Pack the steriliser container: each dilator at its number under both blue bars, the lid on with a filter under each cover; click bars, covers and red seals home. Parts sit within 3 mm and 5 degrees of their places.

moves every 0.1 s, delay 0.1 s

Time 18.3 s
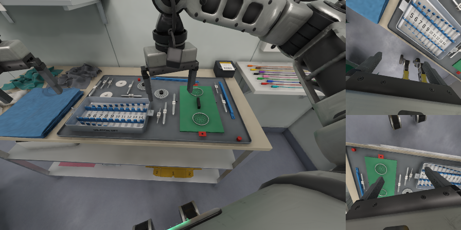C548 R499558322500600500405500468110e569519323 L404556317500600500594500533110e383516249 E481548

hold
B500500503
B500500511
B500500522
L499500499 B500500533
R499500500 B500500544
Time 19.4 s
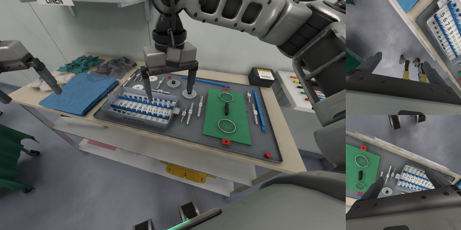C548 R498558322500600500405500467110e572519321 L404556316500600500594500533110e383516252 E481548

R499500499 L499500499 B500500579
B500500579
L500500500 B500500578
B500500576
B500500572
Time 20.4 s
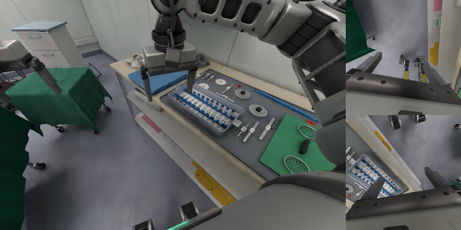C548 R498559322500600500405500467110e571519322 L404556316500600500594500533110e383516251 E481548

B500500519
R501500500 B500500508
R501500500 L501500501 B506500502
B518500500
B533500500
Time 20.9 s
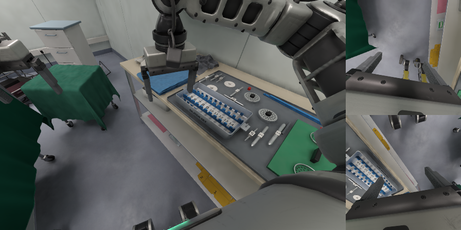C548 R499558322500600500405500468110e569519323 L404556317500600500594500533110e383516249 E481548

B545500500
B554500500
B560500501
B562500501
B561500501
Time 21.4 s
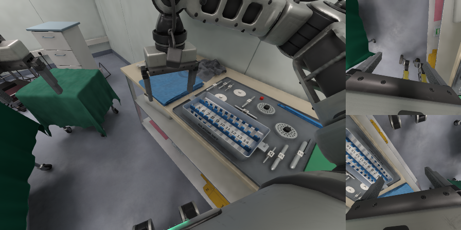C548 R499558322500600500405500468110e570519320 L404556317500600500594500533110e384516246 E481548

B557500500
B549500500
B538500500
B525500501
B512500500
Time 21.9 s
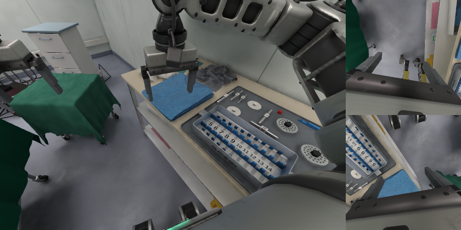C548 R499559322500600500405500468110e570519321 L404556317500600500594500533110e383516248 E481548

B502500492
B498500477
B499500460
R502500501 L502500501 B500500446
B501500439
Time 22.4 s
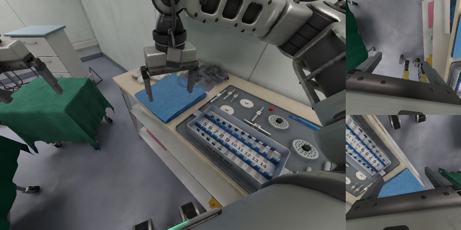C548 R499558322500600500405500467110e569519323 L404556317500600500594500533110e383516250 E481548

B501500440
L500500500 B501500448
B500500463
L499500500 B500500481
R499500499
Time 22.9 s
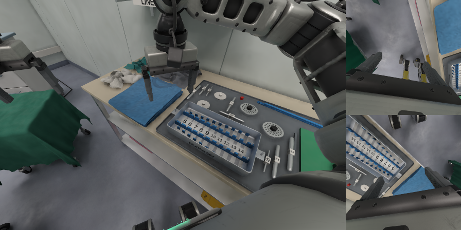C548 R499558322500600500405500467110e569519323 L404556317500600500594500533110e383516249 E481548

L498500499
hold
R500500500
hold
hold
E496500
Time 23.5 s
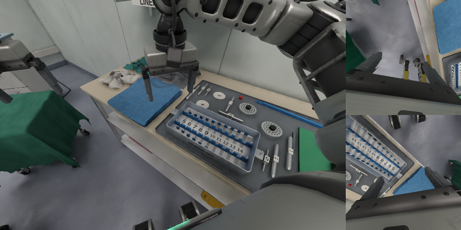C548 R499558322500600500405500467110e569519323 L404556317500600500594500533110e383516249 E481548

E477500
E446500
E412500
E387500
E380500
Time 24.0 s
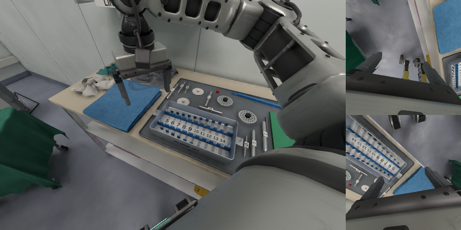C548 R477558319500600500416500446110e545519336 L386556291500600500584500554110e382516221 E467548

E391499
E420499
hold
hold
hold
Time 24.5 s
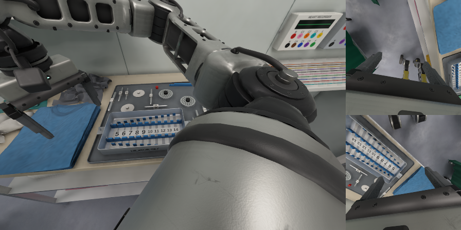C548 R440558298500600500449500414110e493519345 L371556233500600500550500586110e399516168 E441548

hold
hold
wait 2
R500505504500501500460
R499511508500503501460
R498521516501506502460
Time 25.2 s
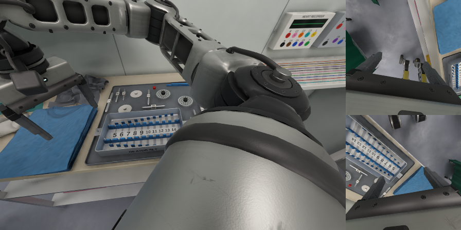C548 R439560299500600500449500414089e492519345 L371556231500600500549500587110e400516167 E440548

R497530523502508502460
R496537528502510502462
R496539532502511503500
R496539536503512503500
R496537538503513503500
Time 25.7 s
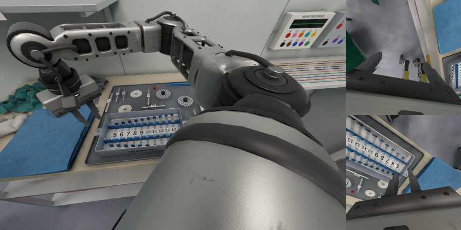C548 R437577313496600503436500424027e499528349 L371556231500600500549500587110e400516167 E440548

R495532541503513503500
R495528545503512503500
R494523548504512503500
R494519550504513503500
R494513551504513503500
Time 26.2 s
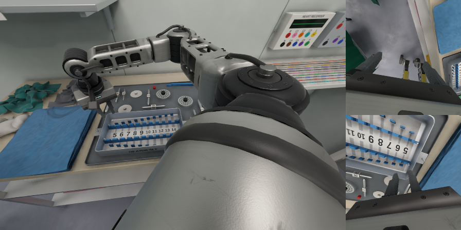C548 R434593336492599511419500441027e507535352 L371556231500600500549500587110e400516167 E440548

R495509552504512502500
R495504553504512502500
R494501553504512502500e495498499
R494500553504512502500e493498498
R494500553504511502500e489499497
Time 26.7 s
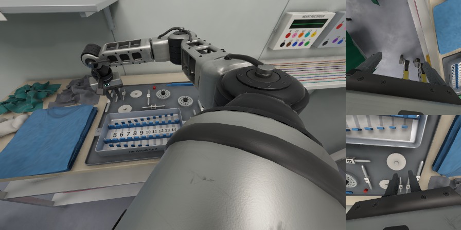C548 R431597365492598519408500461027e507536352 L371556231500600500549500587110e400516167 E440548

R494500553504511501500
R494500552504511501500
R495508543503510501500
R496516533503507501500
R497518518502504501500
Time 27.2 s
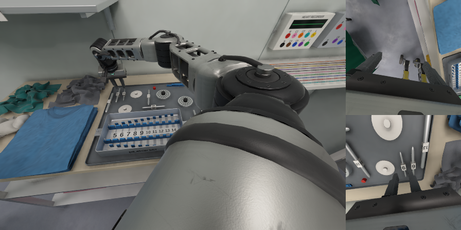C548 R428600391495597526402500480027e498537349 L371557231500600500549500587110e400516167 E440548

R498515506
R499508500
hold
hold
hold
hold
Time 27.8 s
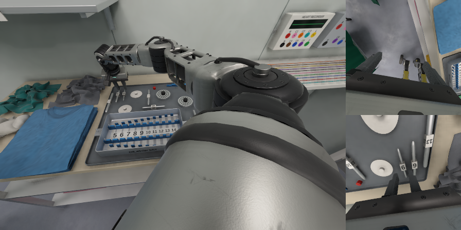C548 R428605394495596527402500482027e494540347 L371557231500600500549500587110e400516167 E440548

R500505499
R499511499
R499517500
R499520500
R500518499
R500513499
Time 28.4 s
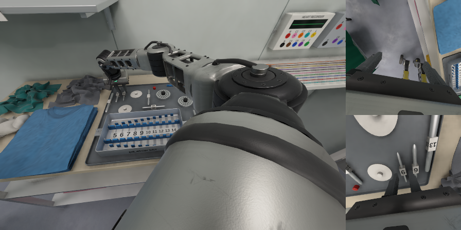C548 R427611394495596527402500482027e492543345 L371557231500600500549500587110e400516167 E440548

R500507500
hold
hold
R500500500500500500487
hold
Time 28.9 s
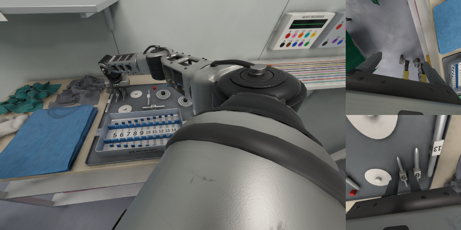C548 R427615394495596527402500482027e492545344 L371557231500600500549500587110e400516167 E440548

hold
hold
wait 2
R500493500
R500485500
R501472498
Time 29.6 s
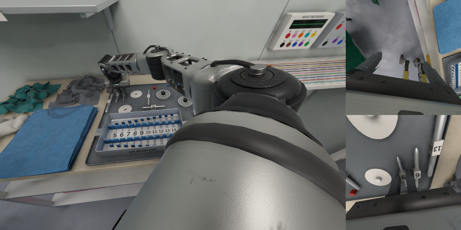C548 R427614393495596527402500482015e492545345 L371557231500600500549500587110e400516167 E440548

R501464493500502500500
R504469487500517500500
R507481480500533500500
R509492473499542499500
R510497469499544500500
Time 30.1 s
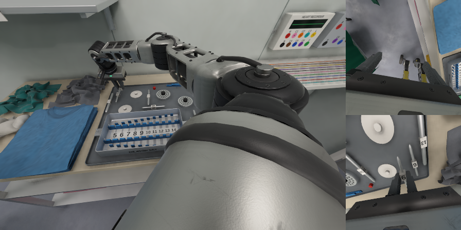C548 R429600388501596528400500506015e495538348 L371557231500600500549500587110e400516167 E440548

R510500467500545500500
R511501467500546500500
R510501466500546500500
R509500465500545500500
R508500465500545500500
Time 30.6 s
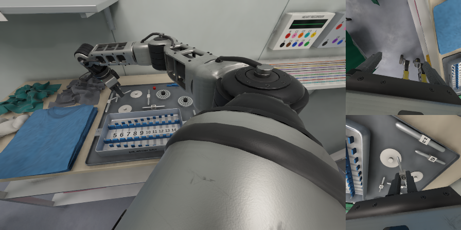C548 R435599371521596517437500578015e494538347 L371557231500600500549500587110e400516167 E440548

R508500465500546500500
R508500465499546500500
R508500465499546500500
R507500466500546500500e513502506
R506500466500545499500e516502506
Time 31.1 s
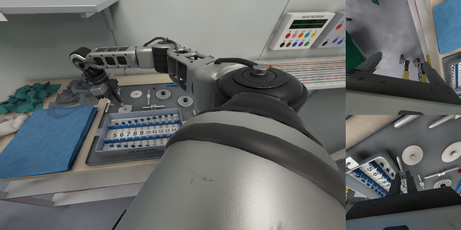C548 R439599352527596495516500599015e496542347 L371557231500600500549500587110e400516167 E440548

R506499466500545500500
R505500465500546500500
R505500466500546500500
R504501468499544500500
R503504474499539500500
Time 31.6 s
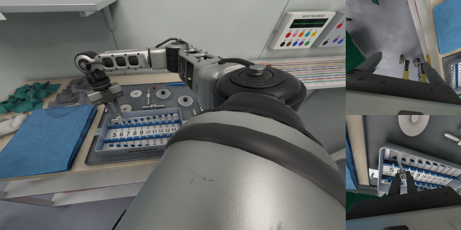C548 R442598334514596477584500554015e506543351 L371556231500600500549500587110e400516167 E440548

R503508480499531499500
R502512488500518499500
R501513495500506500500
R500509498
hold
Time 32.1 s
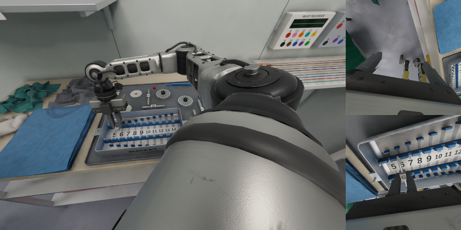C548 R444603324503596473599500512015e513546352 L371556231500600500549500587110e400516167 E440548

hold
hold
R499504500500500502500
R498509500500500503500
R499513500499500502500
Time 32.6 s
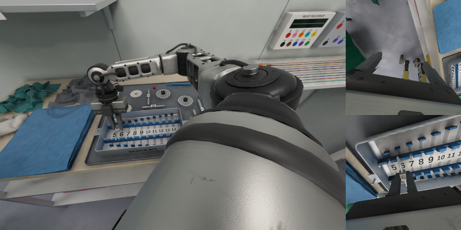C548 R443605324501596473599502512015e513546352 L371556231500600500549500587110e400516167 E440548

R499514500
R500513500
R500511500
R500506500501500501500
R500502500501500501503
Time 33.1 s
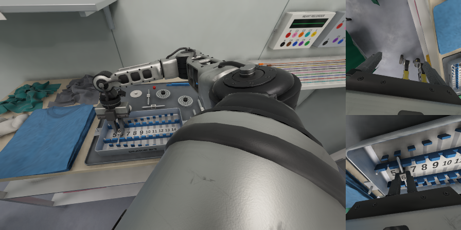C548 R443611324500596472599503512015e514549351 L371556231500600500549500587110e400516167 E440548

R500500500500500500500
R500499500
R500494500
R501487500
R505475502
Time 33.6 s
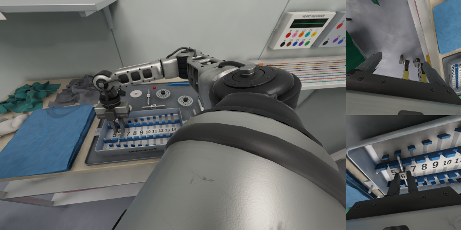C548 R443610324500596472599503512019e514549351 L371556231500600500549500587110e400516167 E440548

R511468506501500500500
R525476514503501500500
R540490522504501500500
R547498526505500500500
R548500526505500500511
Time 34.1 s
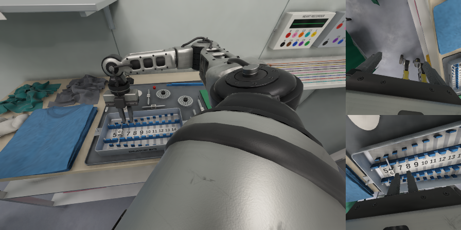C548 R456599331499597477599503511019e526543354 L371556231500600500549500587110e400516167 E440548

R548500525505500500500
R548500525505500500500
R548500526505500500500
R548501526504500500500
R547501526504500500500
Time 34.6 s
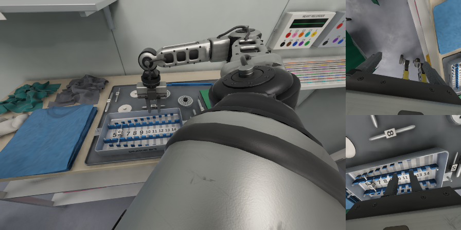C548 R482599345498599486599503511030e552534350 L371556231500600500549500587110e400516167 E440548

R547500525505500500500
R548500525505500500500
R548500526505500499500
R548500526505501499500e529486476
R548500526505501500500
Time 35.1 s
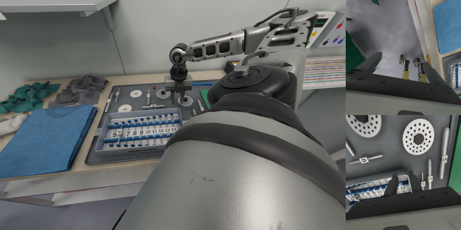C548 R508599359499600495599502511030e571524339 L371556231500600500549500587110e400516167 E440548

R547500526505500501500
R548500526505500500500
R547500526506500500500
R548500526505500500500
R548500526505501500500e512496483
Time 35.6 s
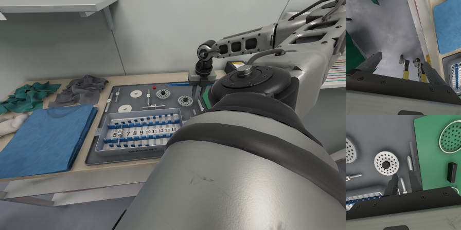C548 R531600372498600503599502511030e583517327 L371556231500600500549500587110e400516167 E440548

R547500526505501500500e510500486
R547500526505500499500e508502489
R548499526505500499500e507502490
R548499525505500500500e505504494
R547500525506500500500e504506496
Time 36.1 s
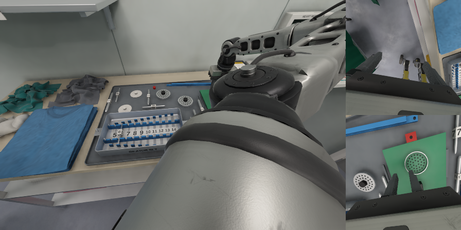C548 R559599387498599513599501510030e588517320 L371556231500600500549500587110e400516167 E440548

R548500526506500500500e502508500
R548500526505500500500e501513502
R547500526505500500500
R546500525505501500500
R542503523505501500500
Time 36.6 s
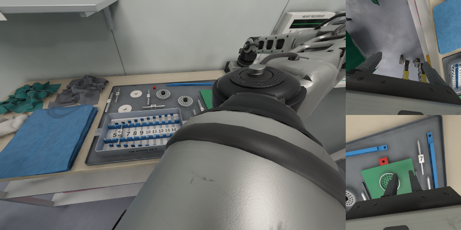C548 R584600402497597522599501510030e589523320 L371556231500600500549500587110e400516167 E440548

R536507519504500499500
R523510512503500499500
R510511506
R502508502
hold
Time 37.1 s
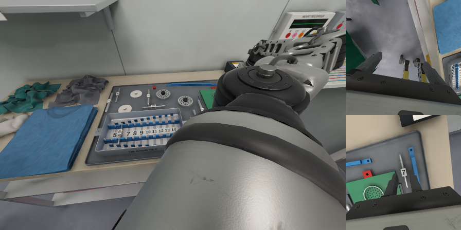C548 R597604409497596527600500510030e585530326 L371556231500600500549500587110e400516167 E440548

hold
hold
R500505500
R500511500
R499516500
R499519500
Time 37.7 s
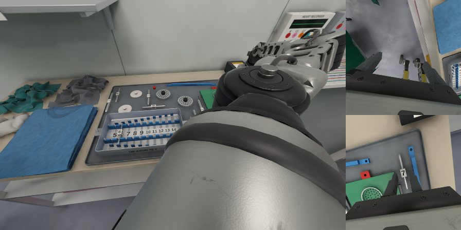C548 R598606409497596527600500509030e584531326 L371556231500600500549500587110e400516167 E440548

R499517500500499500500
R500513500
hold
R500502500
hold
